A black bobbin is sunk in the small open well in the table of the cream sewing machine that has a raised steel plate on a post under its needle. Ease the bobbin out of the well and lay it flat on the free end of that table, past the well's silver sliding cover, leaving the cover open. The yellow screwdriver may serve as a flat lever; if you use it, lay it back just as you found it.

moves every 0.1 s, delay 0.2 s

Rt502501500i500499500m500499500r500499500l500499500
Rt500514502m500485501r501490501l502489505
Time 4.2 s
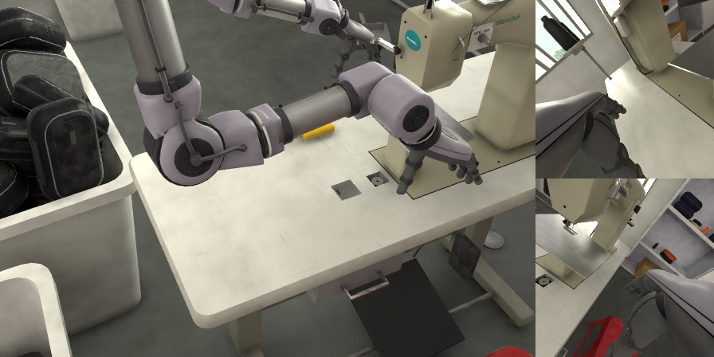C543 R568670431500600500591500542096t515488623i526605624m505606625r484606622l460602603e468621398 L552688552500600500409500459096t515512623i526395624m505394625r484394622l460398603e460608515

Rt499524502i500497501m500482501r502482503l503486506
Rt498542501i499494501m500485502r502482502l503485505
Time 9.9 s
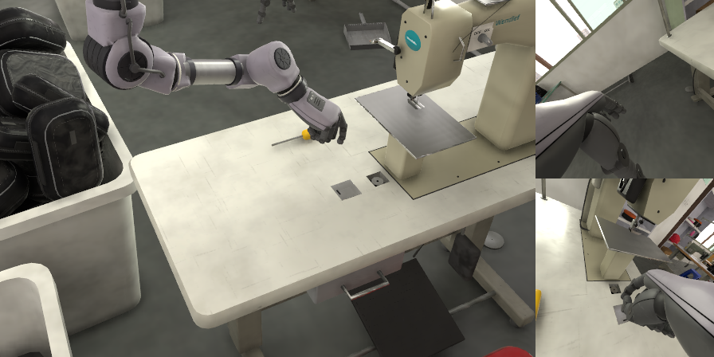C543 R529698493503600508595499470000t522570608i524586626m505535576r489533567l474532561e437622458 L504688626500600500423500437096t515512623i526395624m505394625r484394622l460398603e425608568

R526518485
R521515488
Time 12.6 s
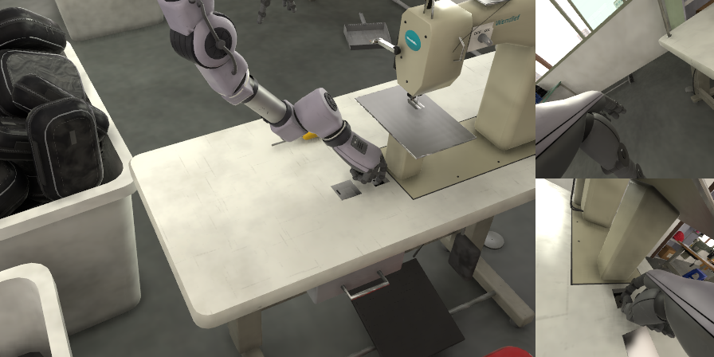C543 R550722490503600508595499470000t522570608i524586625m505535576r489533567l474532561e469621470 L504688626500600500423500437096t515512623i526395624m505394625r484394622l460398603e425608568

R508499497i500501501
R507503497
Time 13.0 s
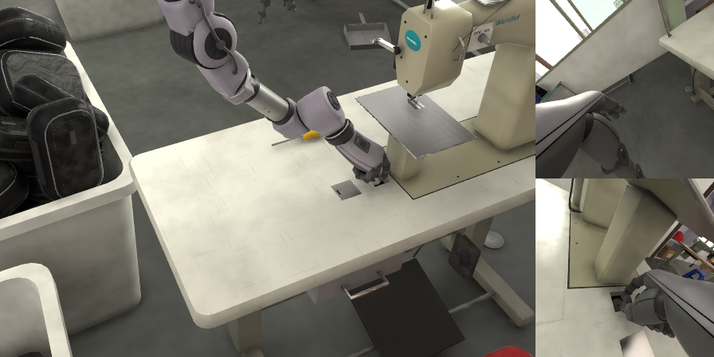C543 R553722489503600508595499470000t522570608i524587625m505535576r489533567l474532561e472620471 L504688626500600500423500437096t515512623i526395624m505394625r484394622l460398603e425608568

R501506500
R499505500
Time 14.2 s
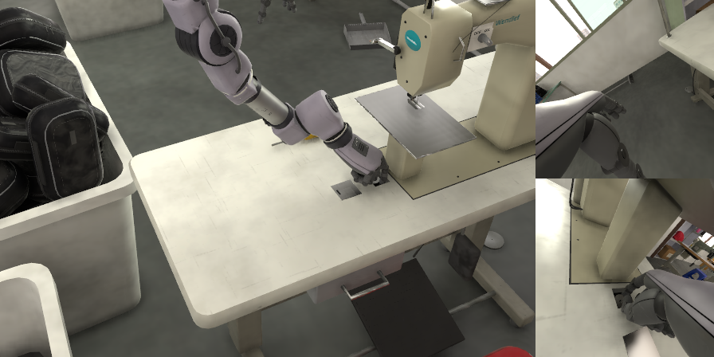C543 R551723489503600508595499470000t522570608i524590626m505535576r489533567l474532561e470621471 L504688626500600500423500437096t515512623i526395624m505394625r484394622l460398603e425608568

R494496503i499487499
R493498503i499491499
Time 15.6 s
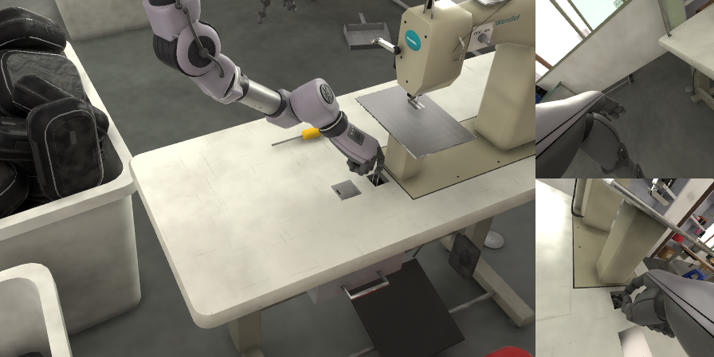C543 R549717490503600508595499470000t522570608i524588626m505535576r489533567l474532561e463622467 L504688626500600500423500437096t515512623i526395624m505394625r484394622l460398603e425608568

hold
hold
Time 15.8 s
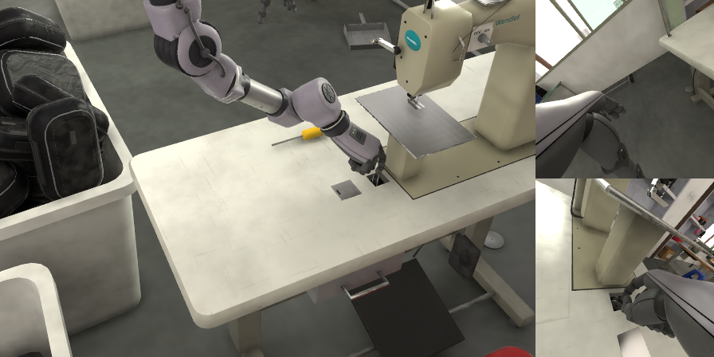C543 R549716490503600508595499470000t522570608i524587625m505535576r489533567l474532561e463622467 L504688626500600500423500437096t515512623i526395624m505394625r484394622l460398603e425608568

hold
R500500499
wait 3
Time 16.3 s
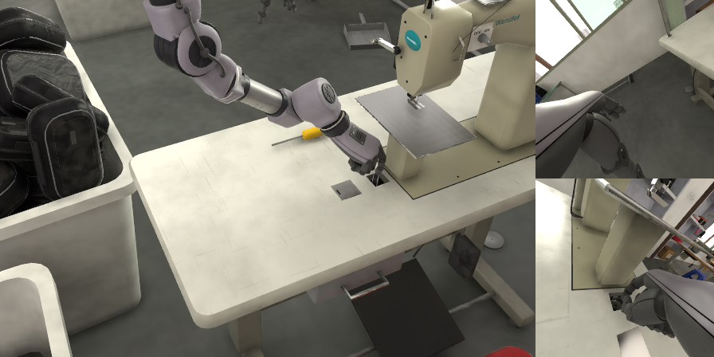C543 R549716490503600508595499470000t522570608i524587625m505535576r489533567l474532561e463622467 L504688626500600500423500437096t515512623i526395624m505394625r484394622l460398603e425608568

Rt504491506i500499500
Rt503485509
hold
Rt501491505
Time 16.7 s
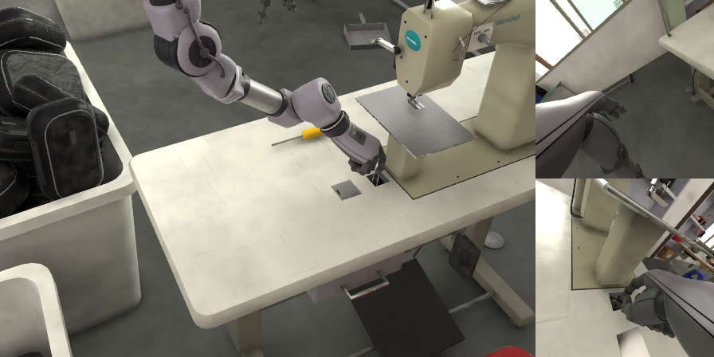C543 R549716490503600508595499470000t524566610i524586625m505535574r489533567l474532561e463622466 L504688626500600500423500437096t515512623i526395624m505394625r484394622l460398603e425608568

hold
Rt500499501
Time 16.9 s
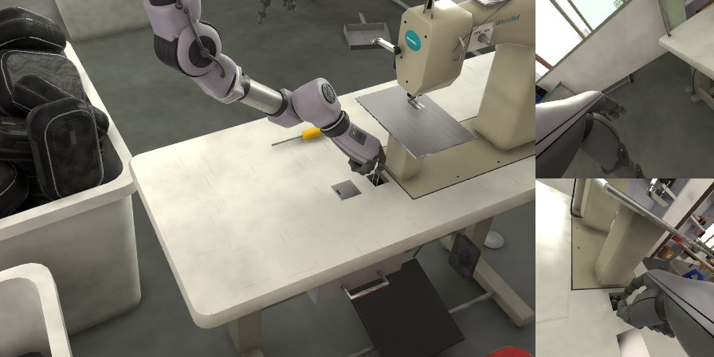C543 R549716490503600508595499470000t525556616i524586625m505535573r489533567l474532561e463622466 L504688626500600500423500437096t515512623i526395624m505394625r484394622l460398603e425608568

hold
Rt500498502
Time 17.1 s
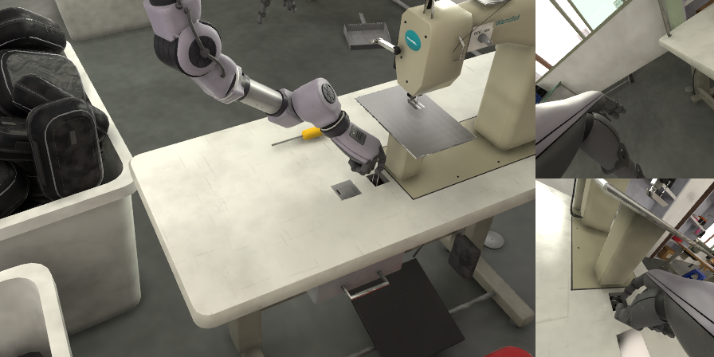C543 R549716490503600508595499470000t526554617i524586625m505535573r489533567l474532561e463622466 L504688626500600500423500437096t515512623i526395624m505394625r484394622l460398603e425608568

Rt500497502
hold
hold
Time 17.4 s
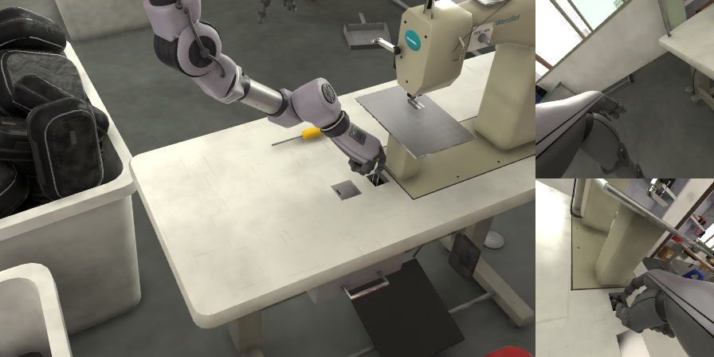C543 R549716490503600508595499470000t526552619i524586625m505535573r489533567l474532561e463622466 L504688626500600500423500437096t515512623i526395624m505394625r484394622l460398603e425608568

R505501499
R510501497
R511503497
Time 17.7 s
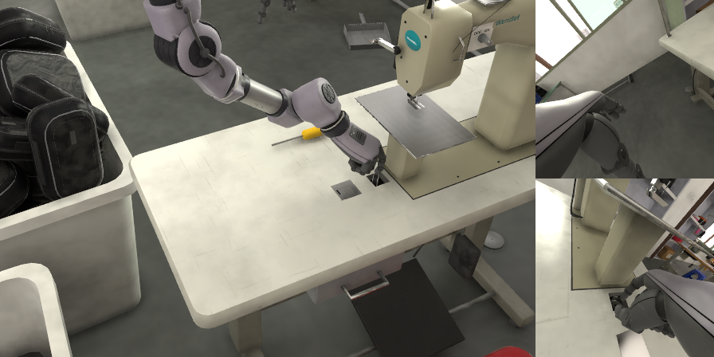C543 R550717490503600508595499470000t526552619i524586625m505535573r489533567l474532561e464622467 L504688626500600500423500437096t515512623i526395624m505394625r484394622l460398603e425608568

R507507498
R503509499
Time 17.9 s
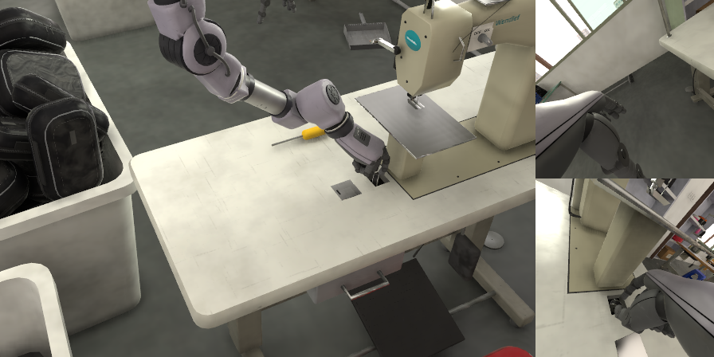C543 R552717489503600508595499470000t526552619i524586625m505535573r489533567l474532561e467622468 L504688626500600500423500437096t515512623i526395624m505394625r484394622l460398603e425608568

R501508500
R500507500
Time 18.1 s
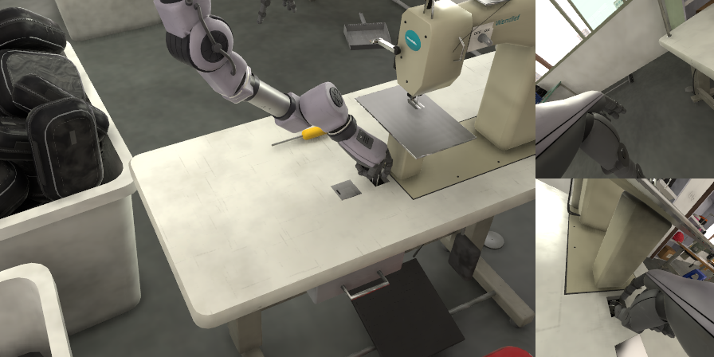C543 R553719489503600508595499470000t526552619i524586625m505535573r489533567l474532561e469621469 L504688626500600500423500437096t515512623i526395624m505394625r484394622l460398603e425608568

R500506500
R501504499
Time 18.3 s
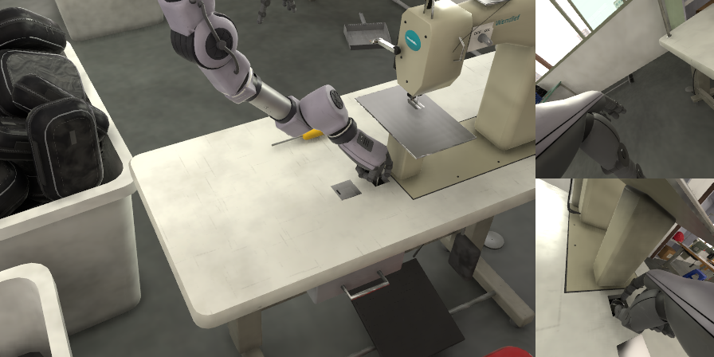C543 R553721489503600508595499470000t526552619i524586625m505535573r489533567l474532561e471621470 L504688626500600500423500437096t515512623i526395624m505394625r484394622l460398603e425608568

R501503499
R501503500
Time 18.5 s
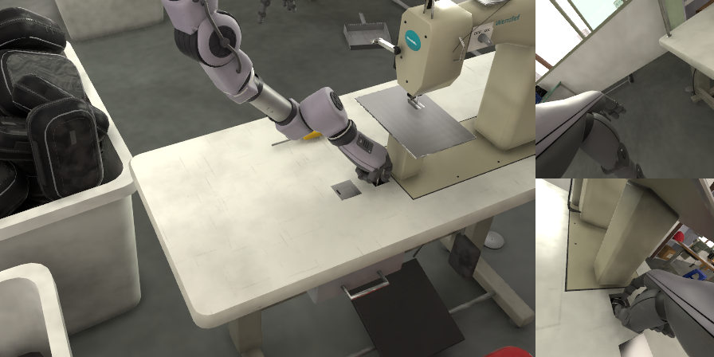C543 R553722489503600508595499470000t526552619i524586625m505535573r489533567l474532561e472620471 L504688626500600500423500437096t515512623i526395624m505394625r484394622l460398603e425608568

R501502500
hold
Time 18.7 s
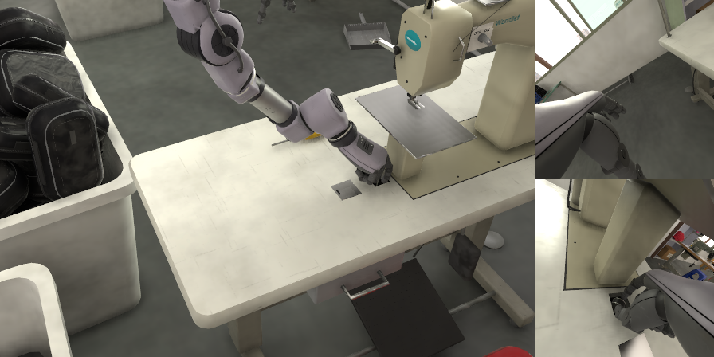C543 R554722489503600508595499470000t526552619i524586625m505535573r489533567l474532561e473620472 L504688626500600500423500437096t515512623i526395624m505394625r484394622l460398603e425608568

Rt499500501
hold
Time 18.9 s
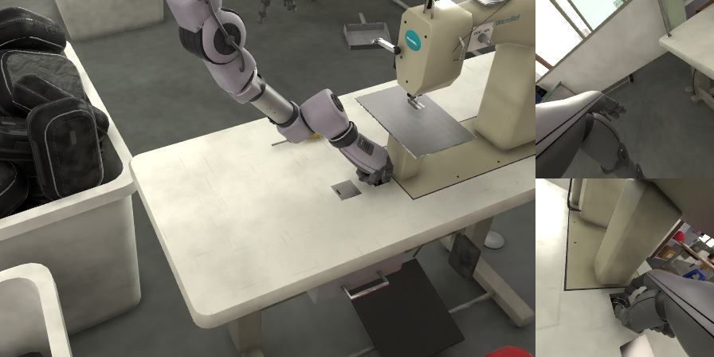C543 R554723489503600508595499470000t526552619i524586625m505535573r489533567l474532561e474620472 L504688626500600500423500437096t515512623i526395624m505394625r484394622l460398603e425608568

hold
hold
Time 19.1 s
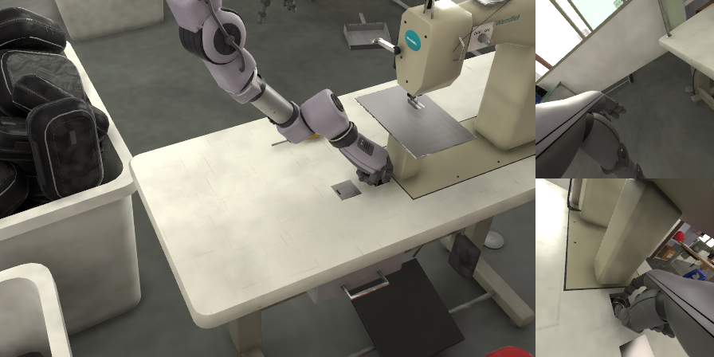C543 R554723489503600508595499470000t525552620i524586625m505535573r489533567l474532561e474620472 L504688626500600500423500437096t515512623i526395624m505394625r484394622l460398603e425608568

Rt499498500
R499501499t499496501
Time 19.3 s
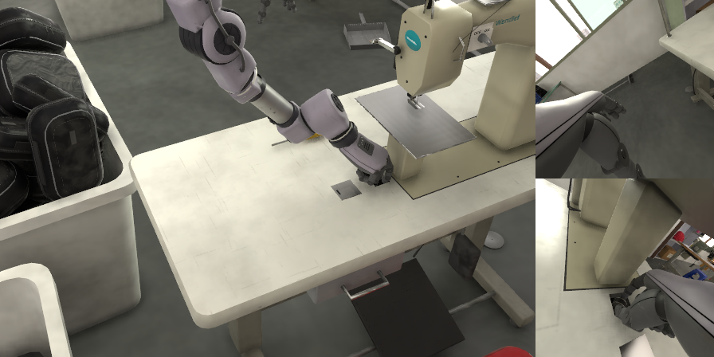C543 R554723489503600508595499470000t525553620i524586625m505535573r489533567l474532561e474620472 L504688626500600500423500437096t515512623i526395624m505394625r484394622l460398603e425608568

hold
Rt499496501
Rt499496501
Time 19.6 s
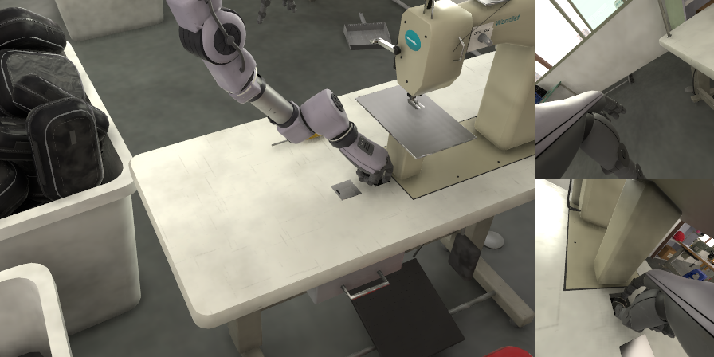C543 R554723489503600508595499470000t525552619i524586625m505535573r489533567l474532561e474620472 L504688626500600500423500437096t515512623i526395624m505394625r484394622l460398603e425608568

hold
Rt500497501
